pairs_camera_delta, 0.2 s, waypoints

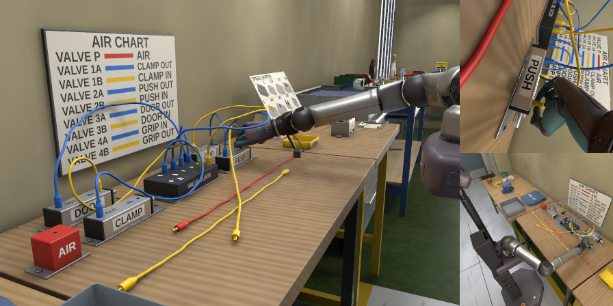R 34 -25 1401, -56 28 78, -79 9 -60, 2, tips 15 35 106, 18 57 109, 7 45 62, -11 43 56, -22 42 51. Base. Camera 366, -2 -97 -24

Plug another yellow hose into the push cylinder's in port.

position x=+4 y=+13 z=+7 rotation rx=+0.1 ry=+0.1 rz=-0.2 grip=-2 thumb thumb_x=+7 thumb_y=+26 thumb_z=-18 index index_x=+7 index_y=-28 index_z=-23 middle middle_x=+0 middle_y=-1 middle_z=+1 ring ring_x=+0 ring_y=+0 ring_z=+0 little little_x=+0 little_y=+0 little_z=+0 | base forward=+0 left=+0 turn_left=+0.0
